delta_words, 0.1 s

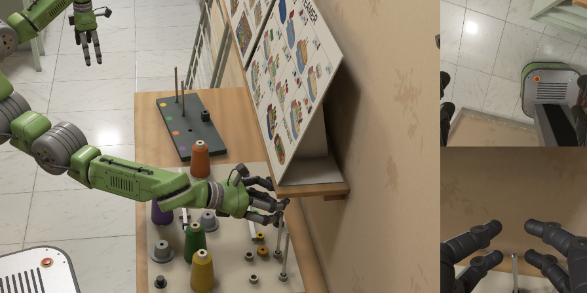R 142 950 1026, 90 34 27, 29 1 -96, 22, tips 18 -19 147, 18 19 147, -18 19 146, -18 -20 146. L -423 1016 1822, 0 100 0, 38 0 -92, 126, tips 18 74 147, 18 -74 147, -18 -74 147, -18 74 147. Base. Camera 1144, 1 61 79, 100 -1 0

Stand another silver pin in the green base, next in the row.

R right 1 down 3 tipaway 0 open 1i500500500m500500500r500501500 L right 0 tipaway 0 B500500500
